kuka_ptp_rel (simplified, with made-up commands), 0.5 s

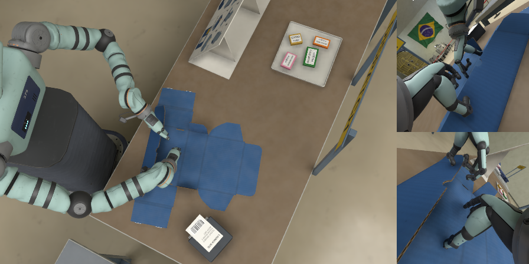R joints 64 21 -53 53 103 -65 -33, 574 -17 792, 1 1 -100, 21 98 1, 59, tips 13 -10 103, 14 86 105, 5 37 62. L joints 36 35 -44 108 33 -62 52, 511 64 828, 26 -14 -96, -83 47 -29, 28, tips 8 -12 90, 13 -68 91, 5 -37 63. Torso joints 240. Base. Camera 838 -368 2422, -11 28 -95, 98 19 -6

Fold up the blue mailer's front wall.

R: PTP_REL {A1 -0.11, A2 0.23, A3 -0.09, A4 0.57, A5 -0.17, A6 0.08, A7 0.34}
R: GRIP(44.0)
R: SET_thumb({thumb_x -0.2, thumb_y 0.1, thumb_z -1.0})
L: PTP_REL {A1 -3.63, A2 6.55, A3 2.72, A4 15.52, A5 9.21, A6 -14.70, A7 6.27}
L: GRIP(28.2)
L: SET_thumb({thumb_x 4.4, thumb_y 1.3, thumb_z 1.2})
